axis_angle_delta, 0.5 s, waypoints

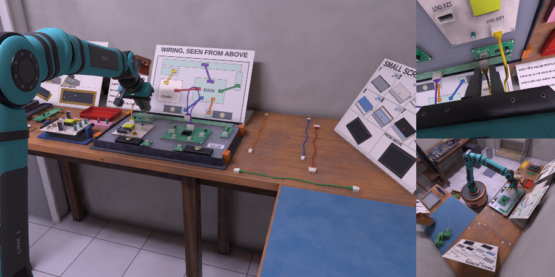R 879 237 890, 55 8 -83, -14 99 0, 16. Base. Camera -105 -508 1347, 81 40 -44, 44 -90 -1

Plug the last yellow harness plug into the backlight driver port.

position: 1.7 0.3 -2.1; gripper: 1.2
base: 0.0 0.0 0.0
